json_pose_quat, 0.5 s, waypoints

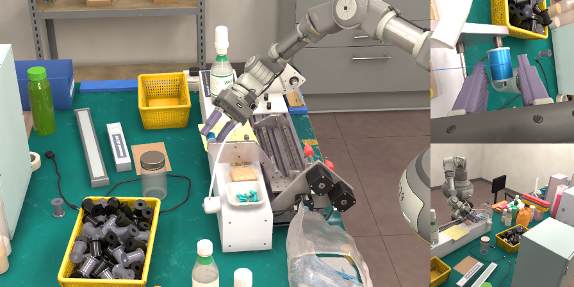R 600 -313 211, 62 49 -61, 69 3 72, 38. Camera 666 1328 1205, -4 -85 -53, -100 5 -1
{"arm": {"position": [0.600, -0.313, 0.211], "rotation": [0.103, 0.551, 0.709, 0.428], "gripper": 0.038}}

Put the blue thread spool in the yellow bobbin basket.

{"arm": {"position": [0.604, -0.308, 0.206], "rotation": [0.104, 0.551, 0.709, 0.427], "gripper": 0.022}}
